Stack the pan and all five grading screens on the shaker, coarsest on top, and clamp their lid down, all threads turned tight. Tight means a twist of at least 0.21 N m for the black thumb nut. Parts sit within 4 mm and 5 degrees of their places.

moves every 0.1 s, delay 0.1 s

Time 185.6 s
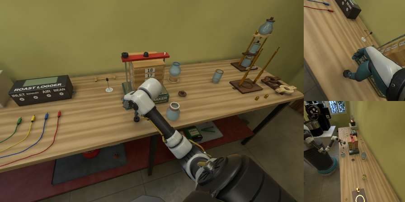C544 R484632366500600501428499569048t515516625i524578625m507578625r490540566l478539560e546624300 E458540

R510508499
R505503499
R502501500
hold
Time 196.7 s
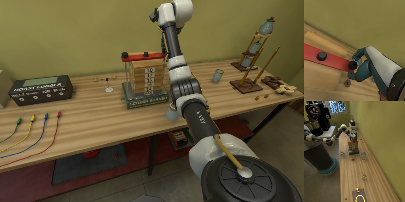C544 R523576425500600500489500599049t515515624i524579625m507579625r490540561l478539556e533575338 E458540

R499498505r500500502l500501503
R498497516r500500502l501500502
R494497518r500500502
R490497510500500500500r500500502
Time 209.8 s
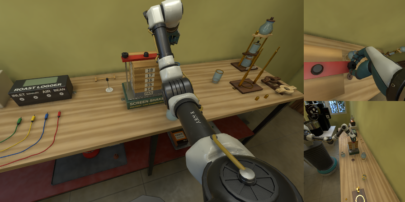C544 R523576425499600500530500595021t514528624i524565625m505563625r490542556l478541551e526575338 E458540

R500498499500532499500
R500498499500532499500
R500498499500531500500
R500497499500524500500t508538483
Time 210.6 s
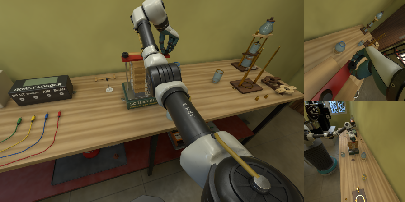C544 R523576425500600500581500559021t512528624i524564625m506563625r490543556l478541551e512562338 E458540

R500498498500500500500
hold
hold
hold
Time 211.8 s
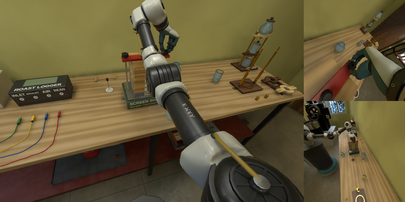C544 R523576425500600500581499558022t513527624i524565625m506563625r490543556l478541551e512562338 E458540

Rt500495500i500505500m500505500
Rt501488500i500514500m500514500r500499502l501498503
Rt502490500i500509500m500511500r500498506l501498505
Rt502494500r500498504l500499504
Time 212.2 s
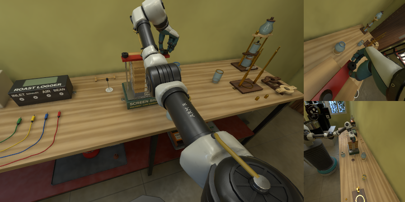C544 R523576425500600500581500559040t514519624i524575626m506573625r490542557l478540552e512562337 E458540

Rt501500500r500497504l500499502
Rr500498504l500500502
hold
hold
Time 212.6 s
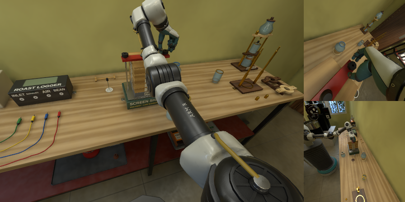C544 R523576425500600500581500559046t515516624i524577625m506577625r490539563l478539556e512562337 E458540

Rr500501501l501500502
Rr500501501
R500498498500496500500r500501501l500500502
R501498499500482500500r500501501
R501498499500469500500r500500501l500500501
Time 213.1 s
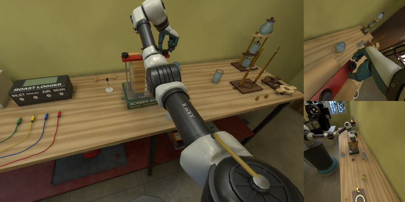C544 R523576425500600500578500563046t515516624i524577625m506577625r490540565l479539559e512562337 E458540

R502498499500462500500
R501497498500459500500
R500497498500458500500
R499497498500458501500
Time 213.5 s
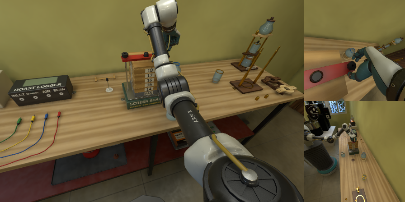C544 R523576425500600500540500592046t515516624i524577625m506577625r490540566l479539559e522573338 E458540

R500498498500458501500
R501498498500457501500
R500498498500457501500
R500497498500458501500
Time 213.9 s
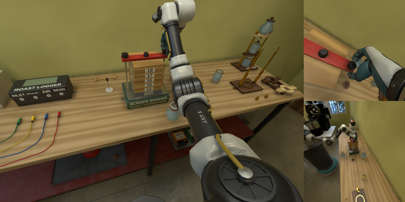C544 R523576425501600500480501598046t515516624i524577625m506577625r490540566l479539559e534574338 E458540

R500497498500462501500
R500498499500465501500
R500498498501472500500
R499498497501484500500
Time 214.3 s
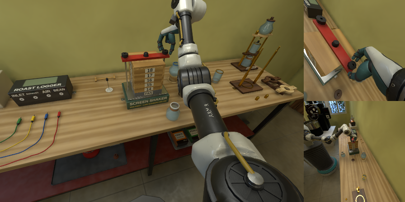C544 R523576425500600499427500569046t515516624i524577625m506577625r490540566l479539559e537564340 E458540

R500498497
hold
hold
Rt500505500i500495500m501496500
hold
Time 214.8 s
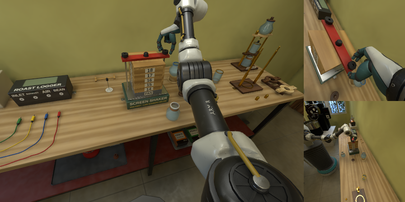C544 R523576425500600500422500562045t515517624i524577625m506577625r490540566l479539559e536559340 E458540

Rt500505500i500495500m500496501
Rt500504500i500495500m500496501
Rt500504500i500495500m500495500
Rt500504500i500495500m500494500
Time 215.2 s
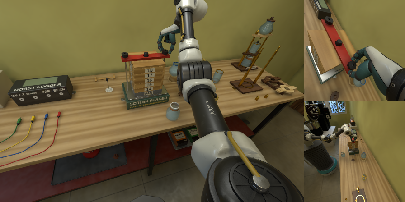C544 R523576425500600500422500562033t515522624i524570625m506572626r490540566l479539559e536559340 E458540

Rt500504500i500499500m500494500
Rt500504500m500495500
Rt500504500m500497500
Rt500504499i499496499m500497499
Rt501518494i498488497m499490496r500501498l500500498
Rt503532487i497482494m499483492r500500497
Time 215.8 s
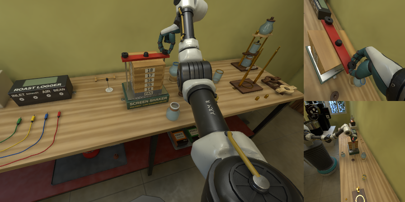C544 R523576425500600500422500562025t515527625i524568626m506566626r490540566l479539559e536559340 E458540

R500498497500505500500t504535484i497480493m499482491l501500497
R500498497500517500500t503527490i498484495m500487494r500500497
R500497497500527500500t502525491i499486496m500488495r500500497l501501498
R500497498500531500500r500500497l501501498
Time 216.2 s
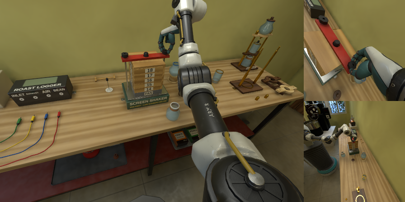C544 R523576425500600500432500574022t514529624i524567625m506564625r490540562l479539556e537563340 E458540

R500498498500532500500t504525491r500500497l500500498
R500498498500532500500t506527490i497485496m499487495r500500497l500500498
R500497498500532500500t507530488i497484495m499485494l500500498
R500497498500532500500t506527490i497485496m500487495r500501497l500501498
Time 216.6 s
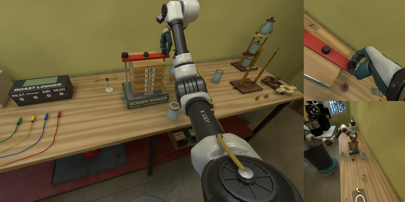C544 R523576425500600500472500596021t513529624i524566625m506564625r491540559l479540554e537573338 E458540

R500498499500532499500t507530488i497483495m500486494l500501498
R500498499500532499500t507534485i497482493m500485492
R499498499500532500500t508536483i497481493m499484492r499501499l500501499
R500498499500532500500
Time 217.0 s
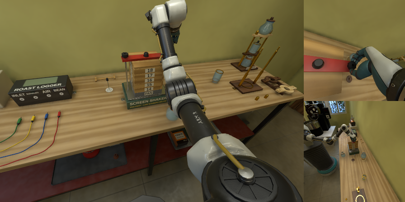C544 R523576425500600500517500599020t512529624i525565625m506563625r491541557l479541551e529576338 E458540

R500497499500532499500i496483494r499502499
R500497499500532499500t511536484
R500497499500532500500
R501497499500532500500
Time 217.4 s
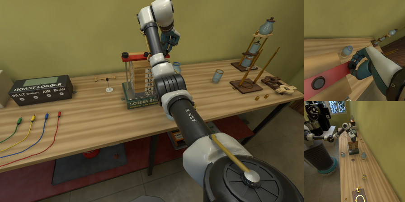C544 R523576425500600500559500581020t511529624i524565625m505563624r490543556l478542551e519571338 E458540

R501497499500528500500
R500497499500516499500t512537483m500485493
hold
R501497499
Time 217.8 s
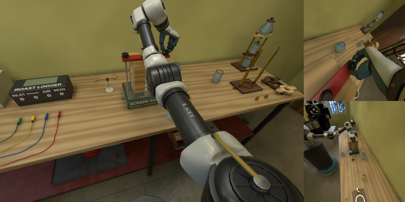C544 R523576425500600500581500559020t510529623i524564625m505563625r490543556l478542551e512562338 E458540

Rt514537483
R500498498
hold
hold
Rt515537483i497482494
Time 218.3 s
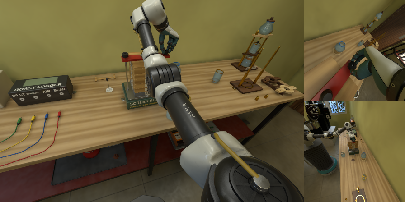C544 R523576425500600501581499559020t510529624i524565625m505563625r490543556l478542551e512562338 E458540

R500498498500500500500
hold
hold
hold
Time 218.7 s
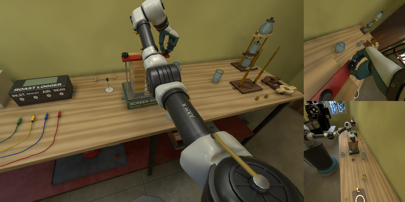C544 R523576425500600501581499559020t512529624i523565625m505563624r490543556l478542551e512562338 E458540

Rt512531488i498485495m500488495
R500498499t505512497i499494498m500495498
R501498500t500499500i500501500m500501500
Rt500497500i500503500m500503500
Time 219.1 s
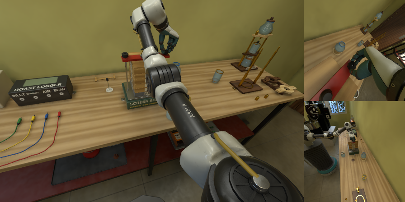C544 R523576425500600501581499559021t512528624i524565625m505563625r490543556l478542551e512562338 E458540

Rt501496499i500506500m500505500
R500499498499500500500t503489499i500512500m500513500r500499502l500499501
R500498498t504489500i500509500m501511501r500498506l501498505
Rt503493501r500499505l500498504
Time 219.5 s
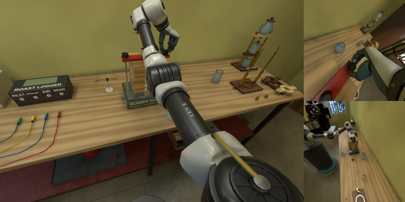C544 R523576425500600500581500559033t512521623i523571625m505568625r490542556l478542551e512561338 E458540

Rt501499501m501503500r500499503l501498504
R499498497t500502500r500498503l500499504
Rr500498503l501500504
Rt500502500r500499503
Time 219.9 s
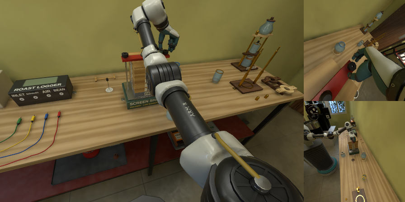C544 R523576425500600500581500559047t515515624i523577625m506576625r490540562l479539556e512561338 E458540

hold
R500499498r500501501
R500499497500498500500r500501501
R500499497500487500500r500501501
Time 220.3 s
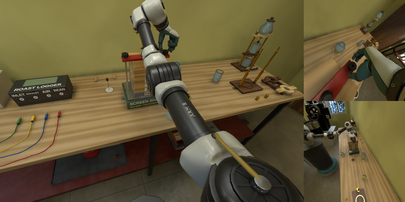C544 R523576425500600500581500559045t515517624i523577625m506577625r490540565l479539559e512561338 E458540

R501498498500475500500
R501498498500466500500r500500501
R501498498500459501500
R500498498500453501500
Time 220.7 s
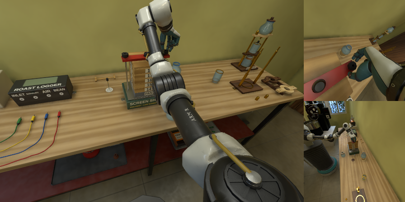C544 R523576425500600500553500585045t515517624i523577625m506577625r490540566l479539559e517570337 E458540

R500497498500450500500
R500497498501449500500
R500498498500449501500
R500498498500450501500
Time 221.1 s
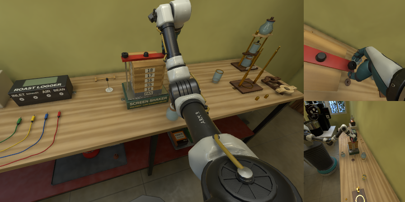C544 R523576425501600500484500599045t515517624i523577625m506577625r490540566l479539559e532576338 E458540

R500497499500456501500
R500497499500462501500
R500498498500468501500
R500498497500480501500
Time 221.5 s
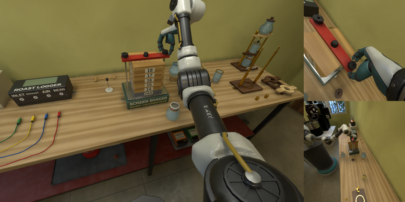C544 R523576425500600500430501572045t515517624i523577625m506577625r490540566l479539559e537566340 E458540

hold
hold
hold
R500498498t500505500i500495500m500496500
hold
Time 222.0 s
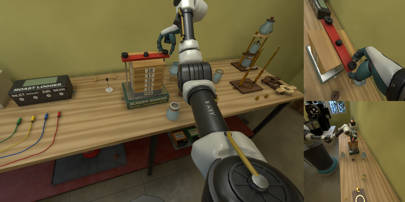C544 R523576425500600500422500563045t515517624i523577625m506577625r490540566l479539559e536560340 E458540

Ri500495500m500496500
Rt500504500i500495500m500496500
Rt500504500i500495500m500496500
Ri500495500m500496500
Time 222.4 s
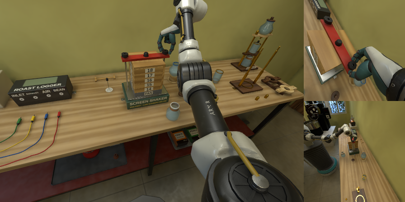C544 R523576425500600500423500563034t515522624i523571625m506572625r490540566l479539559e536560340 E458540

Rt500504500i500499500m500496500
Rt500504500i500501500m500496500
Rt500504500i500501500m500496500
Rt500499500m500498500
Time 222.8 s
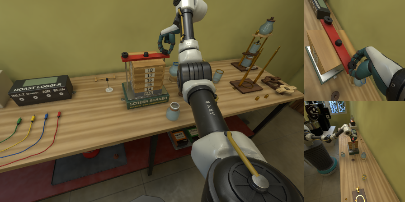C544 R523576425500600500423500563027t515526625i524569626m506567625r490540566l479539559e536560340 E458540

Rt501513496i499492498m500494498r500500499l500500499
Rt502528490i498485496m500488495r500500497l500500497
Rt504538483i498480493m499482491
Rt503533486i498482494m499485493r500500497
R499498497500507500500t503534485i498481494m499484493r500500497l501501498
R499498497500521500500t504535484i497480493l501501498
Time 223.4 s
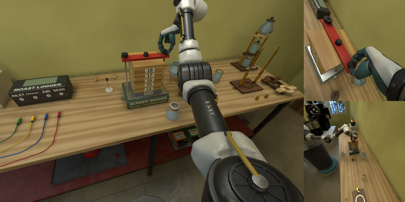C544 R523576425500600500423500563021t516529624i524568625m505564624r490540563l479539557e536560340 E458540

R499498497501532500500r500500497l501501498
R499498497501535500500t506535484r500500497l500500498
R500498498500537500500
R500498499500537500500t512535484i497482494m500483492r500501497l500500498
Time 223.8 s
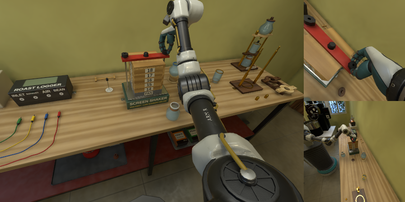C544 R523576425500600500452500588020t509530623i524566625m505564624r490540560l479540554e538572339 E458540

R501498499500537500500
R501498499500536500500
R501498499500537499500t515536483r500501499l500501499
R501498499500537499500
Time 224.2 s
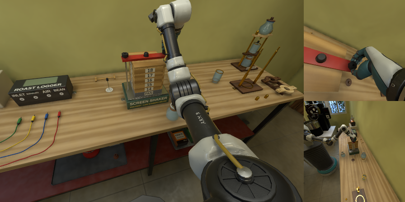C544 R523576425499600500502500600019t508530623i524565625m505564624r490541557l479540552e531576338 E458540

R501497498500532499500
R501497499500523499500t517536483r499502499
R501497499500516500500
R501497499500513500500
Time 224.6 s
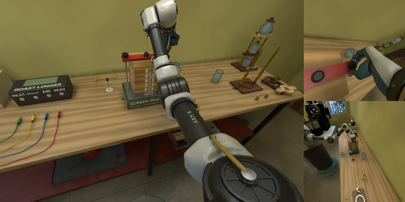C544 R523576425500600500544500590019t508530623i524564625m505564624r490542556l478541551e521574337 E458540

R501497499500512500500t518537483
R501497499500513499500
R501497499500513499500t519537482m500484493
R501498499500513500500
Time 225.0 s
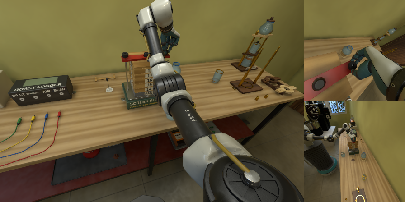C544 R523576425500600501559500581019t508530623i524564625m505564624r490543556l478542551e518571338 E458540

R501498499500513500500t520537482
R501497499500513500500
R500498499500513500500t521538482i496483494
R500498499500513500500
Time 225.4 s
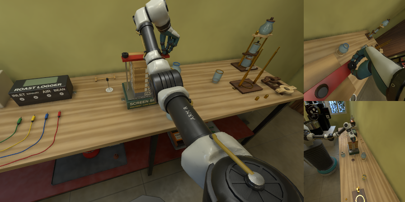C544 R523576425500600500570500571019t508530623i524564625m505563624r490543556l478542551e514567338 E458540

R500498498500499500500
hold
hold
hold
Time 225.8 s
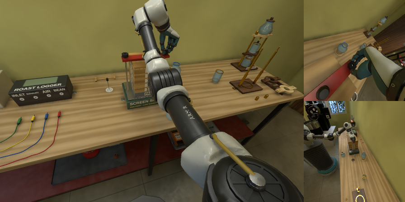C544 R523576425500600501574500568020t510529624i523565625m505563624r490543556l478542551e514566338 E458540

hold
R500498498500500500500
hold
hold
hold
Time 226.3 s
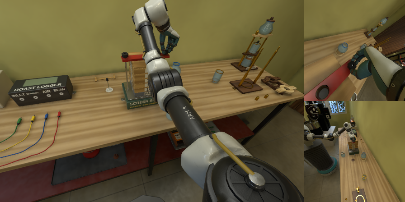C544 R523576425500600501573500568020t511530624i523565625m505563624r490543556l478542551e514567338 E458540

R500498498500500500500
Rt519538481i497481493m500485493
hold
hold
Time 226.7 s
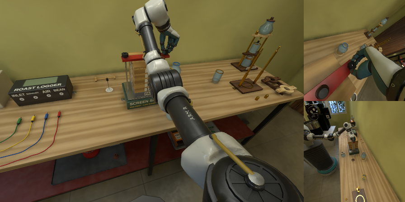C544 R523576425500600501573499569020t511530624i523566625m505563624r490543556l478542551e514567337 E458540

hold
Rt512522493i498489497m500492497
Rt501502500i500499500m500499500
Rt500498500i500502500m500502500
Rt501496500i500504500m500504500
Rt502490500i500509500m500509500r500499502l500499501
Rt504484500i500515500m500515501r500498504
